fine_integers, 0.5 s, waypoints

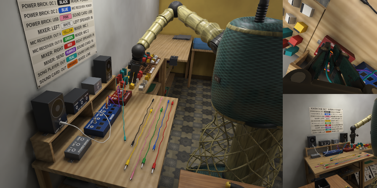R 581 -462 155, 14 -20 -97, 13 97 -18, 10. Base. Camera 741 909 762, -14 -87 -46, -99 15 2
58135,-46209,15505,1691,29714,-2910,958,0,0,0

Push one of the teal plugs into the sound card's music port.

62857,-50582,13034,5709,27163,-1022,0,12,-1,7
